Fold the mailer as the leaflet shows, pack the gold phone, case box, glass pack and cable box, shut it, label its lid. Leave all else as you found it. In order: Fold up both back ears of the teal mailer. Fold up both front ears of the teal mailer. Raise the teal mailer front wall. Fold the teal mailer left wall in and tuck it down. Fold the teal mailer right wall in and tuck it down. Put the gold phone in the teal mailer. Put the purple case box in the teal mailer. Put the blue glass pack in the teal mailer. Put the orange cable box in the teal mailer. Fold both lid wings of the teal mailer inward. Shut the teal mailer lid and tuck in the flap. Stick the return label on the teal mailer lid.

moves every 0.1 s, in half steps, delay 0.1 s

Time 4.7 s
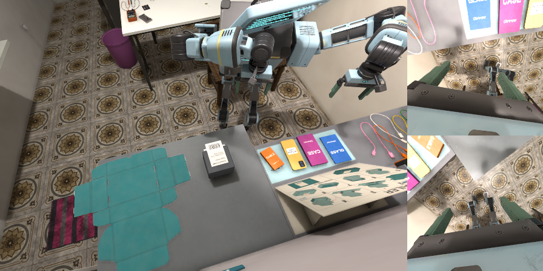C561 R545661394500600499401500513110e474622422 L647667392500600500401500512110e689625456

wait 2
B500498501
B501496501
B502494502
B502492502
B503490503
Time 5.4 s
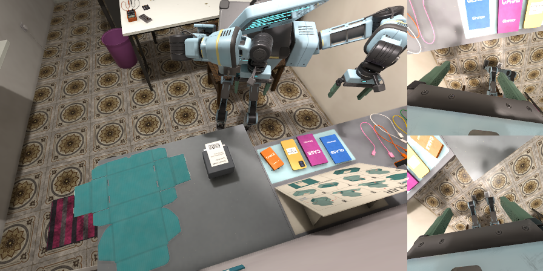C561 R544661394500600499401500512110e473622421 L646667392500600500401500512110e688625456

B503489504
B503487505
B504485505
B505483505
B505481505
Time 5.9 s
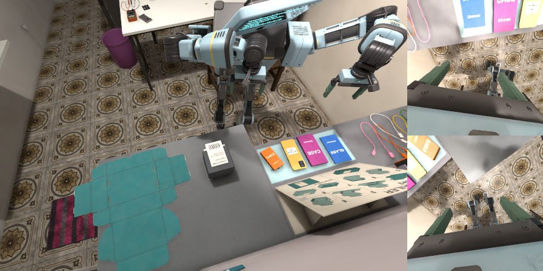C561 R538661392500600499401500510110e466622419 L640667392500600500401500510110e680625457

B505479506
B506478507
B506477508
B506475508
B507473509
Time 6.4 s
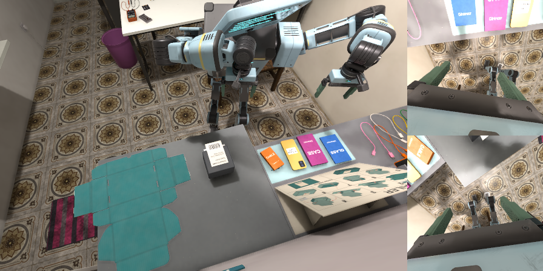C561 R529661390500600499400500508110e458622416 L631667393500600500400500508110e671625458

B508472509
B508471509
B508469510
B509468510
B509467510
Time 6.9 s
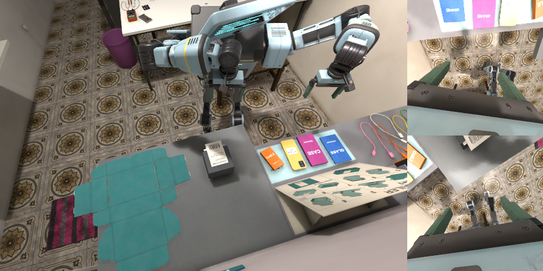C561 R515661387500600499400500504110e442622408 L617667393500600500400500504110e653625461

B509466511
B509465512
B510464512
B510463511
B510462511
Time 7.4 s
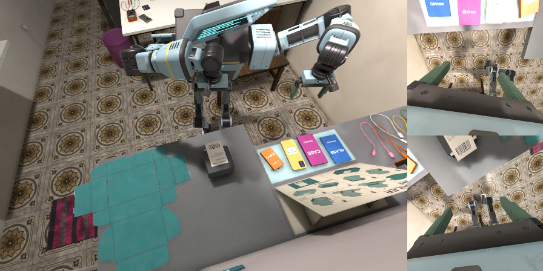C561 R502661383500600499400500500110e430622402 L603667393500600500400500500110e639625462

B510462512
B510461513
B511461513
B511460513
B511460513
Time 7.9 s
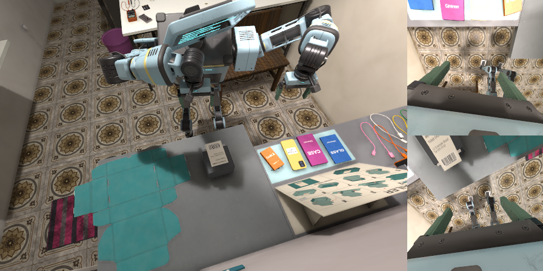C561 R484661376500600499400500495110e409622391 L585667392500600500400500495110e615625462

B511460513
B511460513
B511459513
B511459512
B511460512
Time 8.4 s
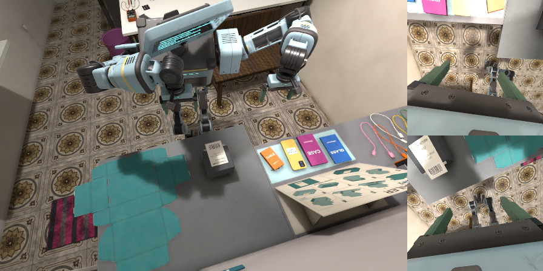C561 R469661370500600499400500491110e396622383 L569667390500600500400500490110e598625462

B511460513
B510460513
B510460513
B510461512
B511462512
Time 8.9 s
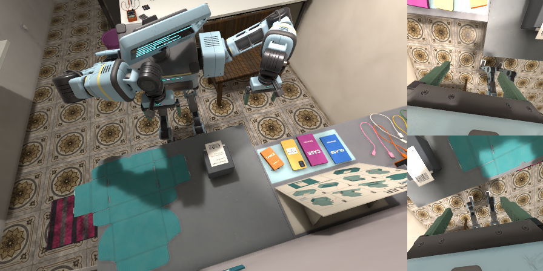C561 R453661363500600499401500486110e379622372 L552667388500600500401500485110e578625461

B510463512
B510463512
B510464512
B509465511
B509466511
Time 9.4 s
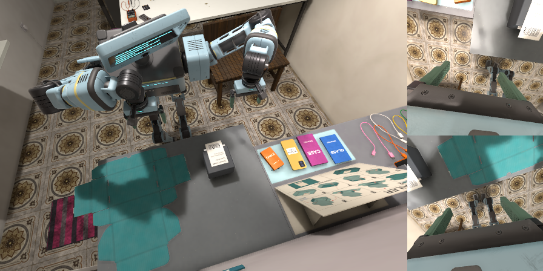C561 R439661355500600499402500481110e364622361 L537667385500600500402500481110e559625459

B509467510
B509468510
B508470510
B508471510
B507472509
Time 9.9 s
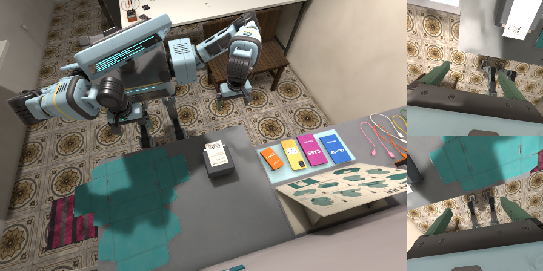C561 R427661348500600499403500478110e352622351 L523667381500600500403500477110e542625456

B507473508
B506475507
B506477507
B506478507
B506480507
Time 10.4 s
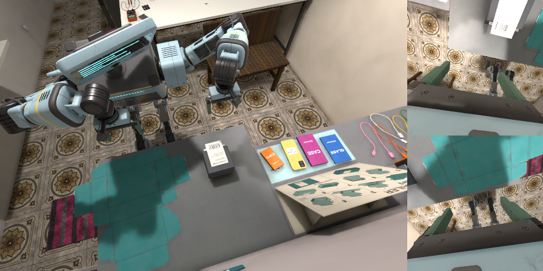C561 R417661342500600499403500475110e342622342 L513667378500600500403500474110e529625453

B505482506
B504483505
B504485505
B503487504
B503489504
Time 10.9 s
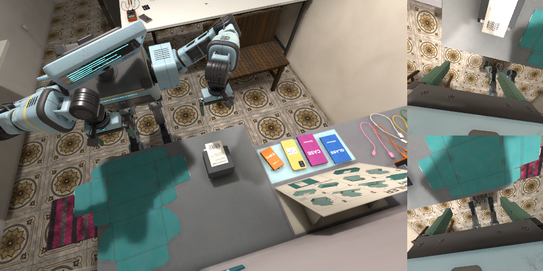C561 R411661338500600499404500473110e335622336 L506667376500600500404500472110e520625452

B503491503
B502492502
B501494502
B501496501
hold
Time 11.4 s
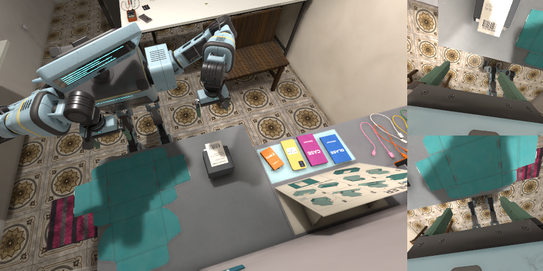C561 R408661336500600499404500472110e332622333 L502667375500600500404500471110e515625451

hold
hold
hold
hold
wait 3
L501502497498502501500
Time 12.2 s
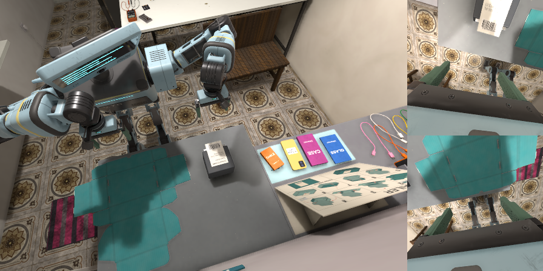C561 R408661336500600499404500472110e332622333 L502667375500600500404500471110e515625450

L503504493496504500500
L507506491493506500500
L509508488489508502500e503510510
L511510484487510501500e504512511
L513510478484512500500e506516510
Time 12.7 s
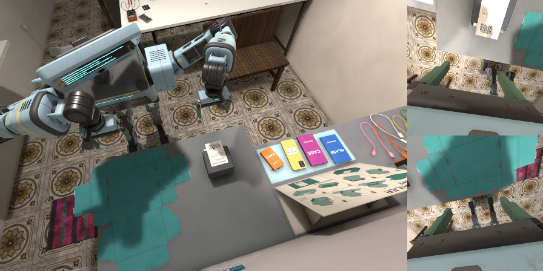C561 R408661336500600499404500472110e332622333 L504669373499600495403498476110e516627451

L515514475481516500500e507520512
L518514471477518500500e508524514
L518514468474520499500e511530514
L518516464473524497500e512532512
L518516459471526494500e512536512
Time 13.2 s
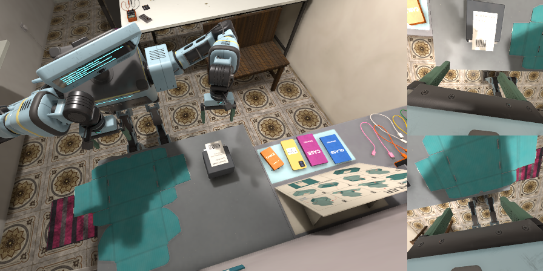C561 R408661336500600499404500472110e332622333 L508672366497597476401495491110e518633455

L517514455467528492500e512540512
L515512451464530491500e512544512
L512510449462532487500e512548509
L510506446459532482500e513554506
L506502440457534479500e513556502
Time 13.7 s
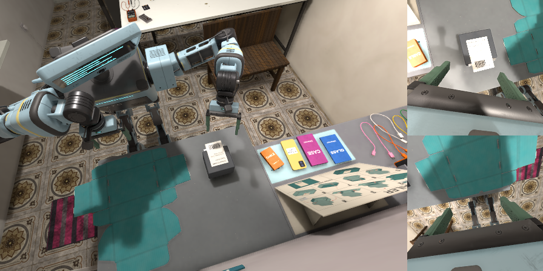C561 R408661336500600499404500472110e332622333 L513676353494585448402505519110e521644457

L501500439455536475500e511554498
L493494437451536473500e510558497
L485486435449536470500
L476480435446536464500
L468474435443534459500e507554480
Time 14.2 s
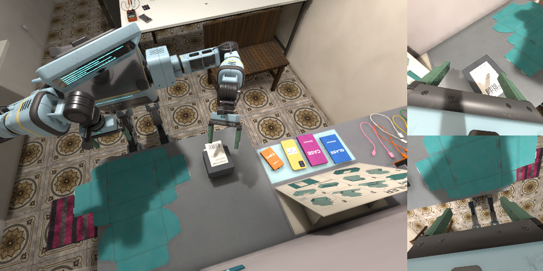C561 R408661336500600499404500472110e332622333 L512675337489558419418541541110e524660456

L461462437438530455500e504558472
L454452441436528452500e503554466
L453444449434524448500e500554461
L452432454428518445500e497550453
L450426462426512442500e496544451
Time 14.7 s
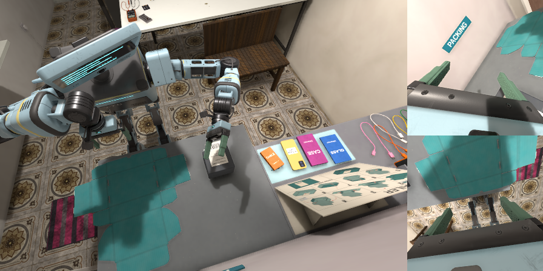C561 R408661336500600499404500472110e332622333 L502664321479512403458589521110e525676447

L448422471424506438500e495536445
L447424481427502439500e494530443
L444434491431502443500e492524444
L442442497435500445500
L437452503437500444500
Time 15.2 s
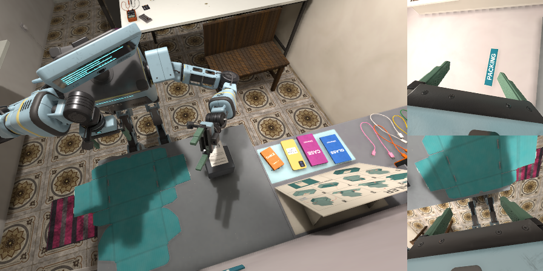C561 R408661336500600499404500472110e332622333 L487644314465464414512590457110e524685433

L431464506441502444500
L424478510443504443500
L418490511445506442500
L413504514445508442500
L410518516446510441500
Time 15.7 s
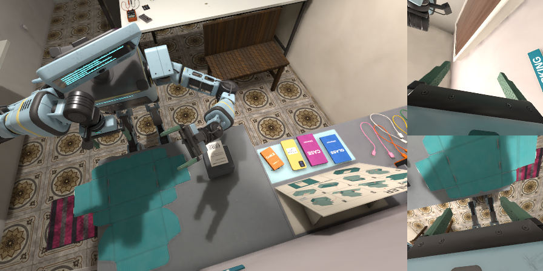C561 R408661336500600499404500472110e332622333 L468636315438448441546536419110e521686418

L411534515448512440500
L415544513450514439500
L421556512454516439500
L430568511456518438500
L440576508459520438500
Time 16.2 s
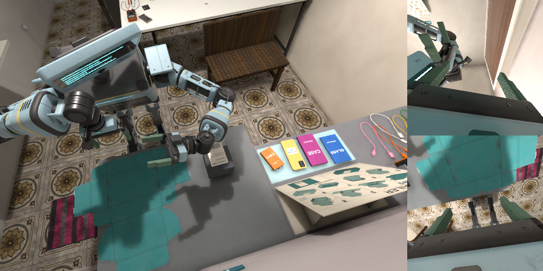C561 R408661336500600499404500472110e332622333 L444645319408472472536468412110e517682404

L452580505463520438500
L466582502465520437500
L480584498468522438500
L494582494471522440500
L507578491474522441500
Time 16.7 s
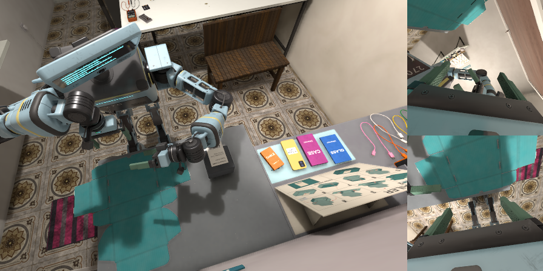C561 R408661336500600499404500472110e332622333 L432670320404528494484430430110e511673391

L519570489477520442500
L529562485481518444500
L537554485483518445500
L542546484487516447500
L546536484488514449500
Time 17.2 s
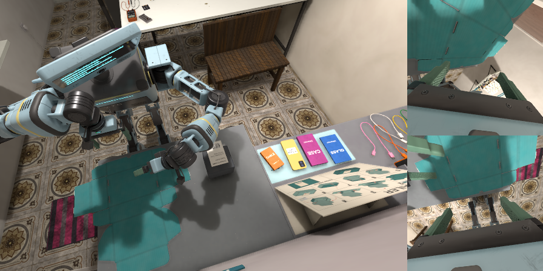C561 R408661336500600499404500472110e332622333 L439687317431573501436440451110e506664384

L551526484490514452500
L551518484494512455500
L549512485496510458500
L547506486496508463500
L546500487496506465500
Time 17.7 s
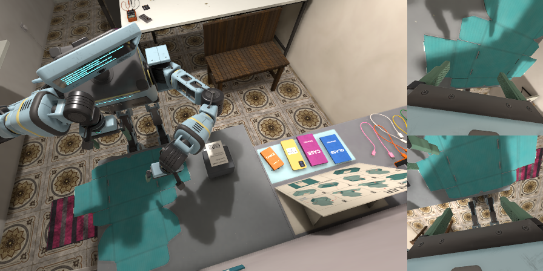C561 R408661336500600499404500472110e332622333 L453693312467595501412470463110e501656379

L541496490496504470500
L535494493498504473500e490488492
L531492493497504476500e490492492
L526494494498502480500
L520494495501502486500
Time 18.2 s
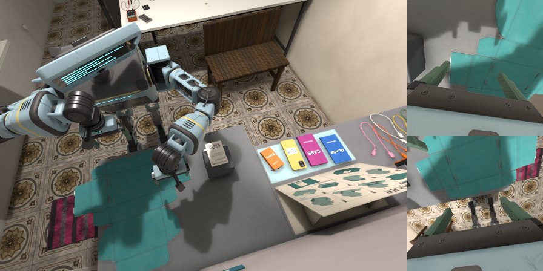C561 R408661336500600499404500472110e332622333 L463691310493600500406493467110e498652378

L515494498501500490500
L508496498499500494500
L506498499
hold
L500500500
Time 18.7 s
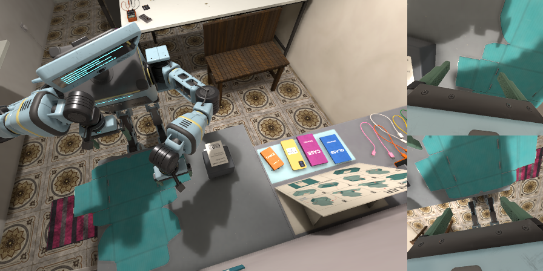C561 R408661336500600499404500472110e332622333 L466690310500600500405500468110e498651377

hold
R500500500500500500460 L500500500502500499460
R488510479500500500460 L500500500502500499460
R468526449500498500460 L498500501500500500460
R454538427500498500460 L497502499500500500460
R451540422500500500460 L499502498500500500460
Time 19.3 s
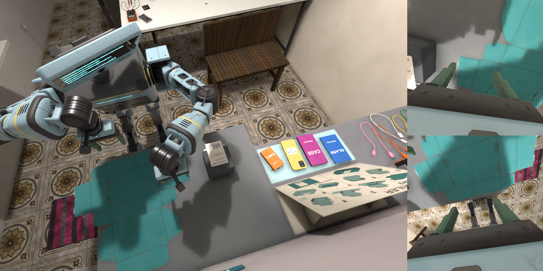C561 R405663331500600499404500471074e329624331 L466690310500600500405500468077e497651377

R452538424500500500460 L500500500500500500460
R455538424500498500460e461526488 L501498502500500500460
R455540424500498500469 L500500500500500500466
R453538425500498500500 L500500500
R452538424
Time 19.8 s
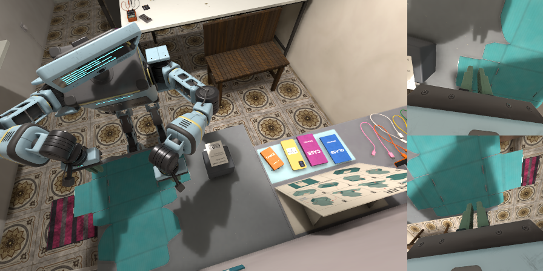C561 R392674310500600500405500470002e317633327 L466690310500600500405500468005e497651377

R452538424
R453538425500498500500
R455538424
R454540423
R455538424
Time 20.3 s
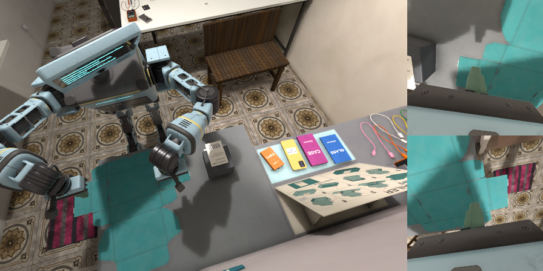C561 R379685289500600500405500468000e311642324 L465690310500600500405500468000e497651377

R465528444499498498500
R486512476
R498502497
hold
hold
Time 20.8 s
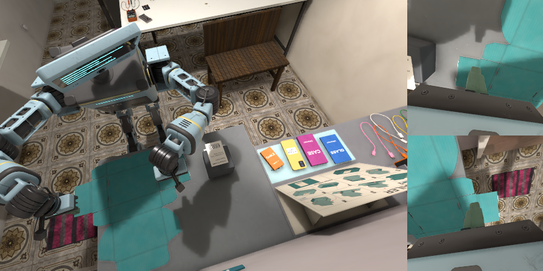C561 R372691277500600500405501467000e309646323 L465690310500600500405500468000e497651377

R497526490e500502500 L500528488
R491568473e503524493 L502570471
R490596467 L501600467
R493606472500502500500 L500606472
R494590482 L499588487
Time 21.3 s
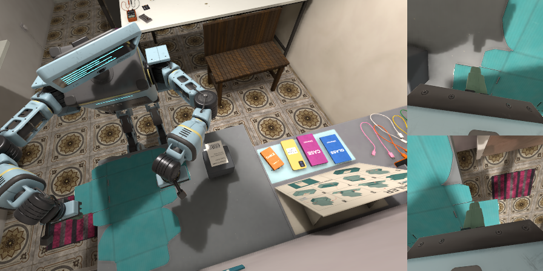C561 R370706272500600500405500468000e310654322 L466706304500600501405500467000e495660374

R497562495 L500556496
R500534500 L500528500
L500512500500502500500
hold
hold
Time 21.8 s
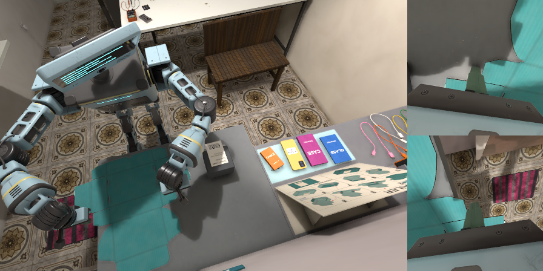C561 R369718271500600500405500468000e310658321 L466716303500600500405500468000e495663373

hold
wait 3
R510502501 L490508499
R518502503 L481504495
R519500505 L475502494
R514498503 L478502494
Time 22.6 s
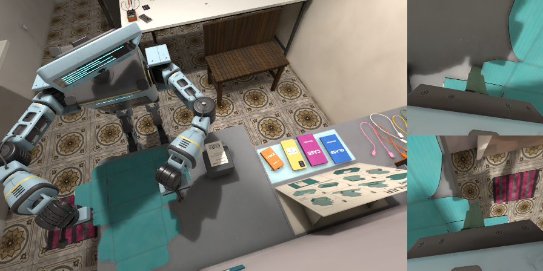C561 R372718272500600500405500468000e311658321 L464716303501600501405501468000e494663373

hold
R511500503
hold
hold
R507496503 L489498497
R504490502 L492492498
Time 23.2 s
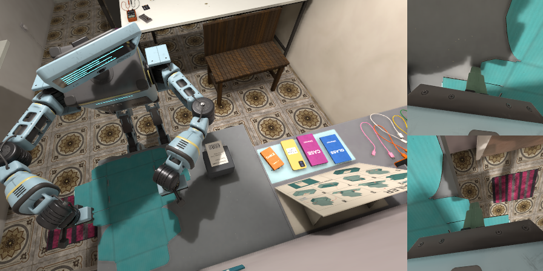C561 R372718272499600499405499469000e312658321 L464716302502600501405502468000e493663372

R505478501 L492480498
R509470504 L490470499
R515462505500498500500 L486462497500500500500
R515466505 L484464496
R500498500502500492500 L497496499496500509500
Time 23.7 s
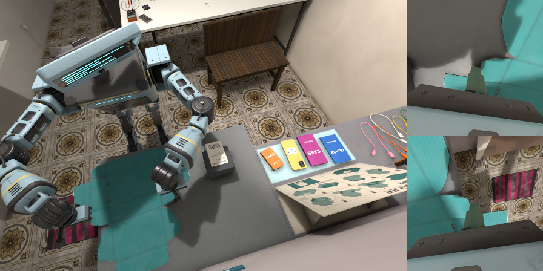C561 R373712272499600499405499468000e313655321 L463710302502600501405502468000e492661371

R484534496506500483500 L515534505492500518500
R485540495509500476500 L515542505491500524500
R496524498508500474500 L503524501492500526500
R503510501506500483500 L493508500493500523500
R505504501504500491500 L486498497493500520500
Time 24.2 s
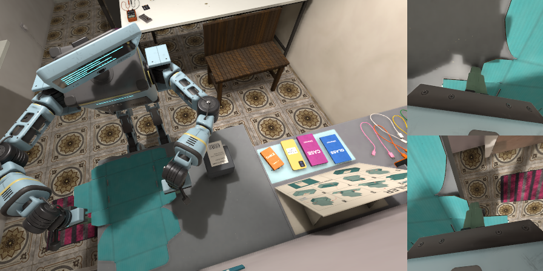C561 R371716271514599504406515468000e306660322 L464715302486599495406485468000e498666376

L483482494494500517500
L482468492494500517500
L469458491494502517500
R504500502 L458460488496502516500
L446466483494502517500
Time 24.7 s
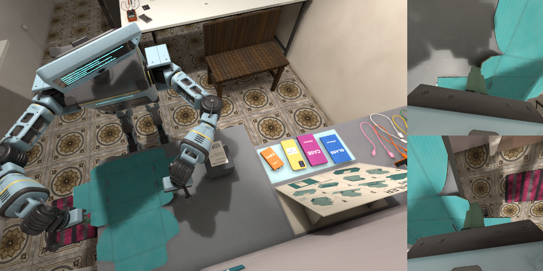C561 R371716271518598506407519469000e305661322 L460709301470595489410468469000e501667379

L439476480494500517500e484496484
L438484478495500512500
L439496480
L451510485
L466520490
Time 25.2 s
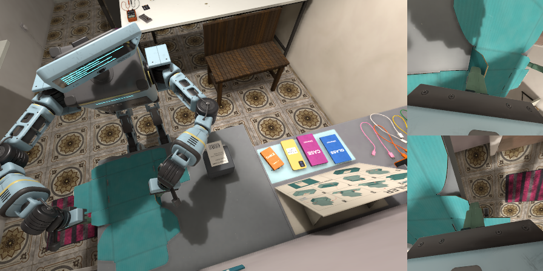C561 R372716272518598506407519469000e306661322 L443704295459590486414457471000e494667372

R505498501501500495500 L474532492
R509494504503500489500 L477542493
R512482505505500485500 L483540494
R517468506506500483500 L491532496
R527460510505500485500e502488499 L497518499
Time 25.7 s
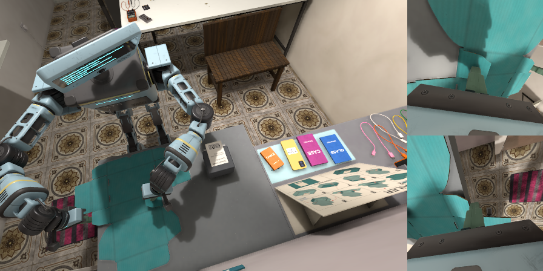C561 R374715272525596508409526469000e304662322 L437712293459590486414457471000e491670370

R538460513505500485500e507482500
R550466517506498483500e512494497 L498510501501500502500
R559472516508500482500
R561490520505500488500
R561498520
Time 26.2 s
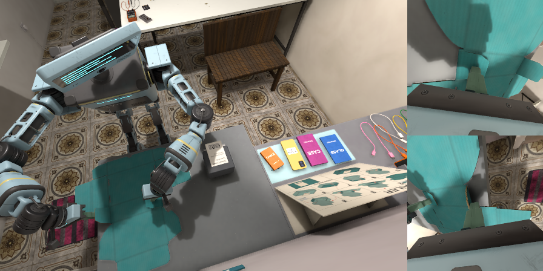C561 R384705276540591514414542471000e306661322 L437713293459590485415456471000e491671371

R555512518
R546522515
R542532512
R539540512
R526532508
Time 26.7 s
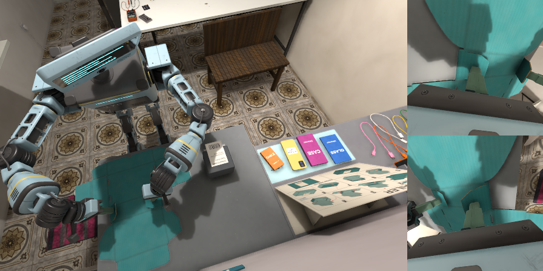C561 R398708281542590513415544471000e314663320 L437713293459590485415456471000e491671371

R511520503
R504514500
R504514500
hold
hold
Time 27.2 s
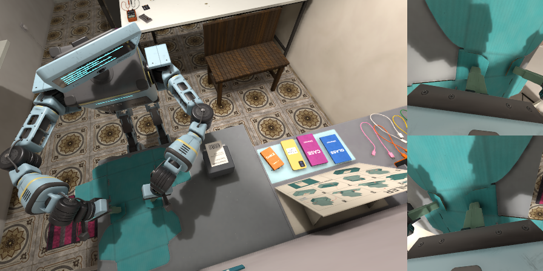C561 R402714282542590513415544471000e317665320 L437713293459590485415456471000e491671371

R500470500500500504500 L495472499502500496500
R497434499500500507500 L491436496505500492500
R490414499498500508500 L490410499504500491500
R479420503496500509500 L496416509503500489500
R454444513494500517500 L518442534506500483500
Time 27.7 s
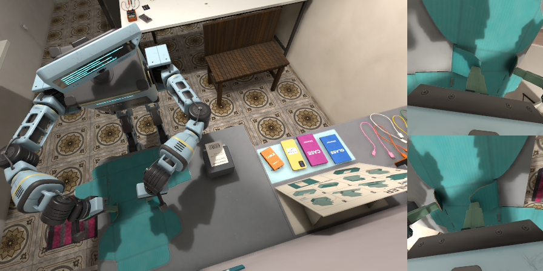C561 R401700282537592513413539471000e318656321 L435699293464592488413462471000e487661368

R428470524492500526500 L542470559508500474500
R414486528490500529500e441460514 L554484575509500472500
R409488531490500529500e440460517 L556486578510500471500
R407488532491500528500e445470517 L556488578510500471500
R412494529493500527500e452476517 L552492576511500472500
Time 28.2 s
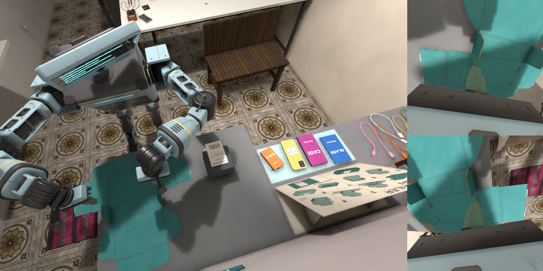C561 R380693289514599504406514468000e303647324 L447692311487599495406486468000e497654376

R447492517494500517500e472480512 L532492546506500483500
Re492498502 L512500516
R499500498
hold
hold
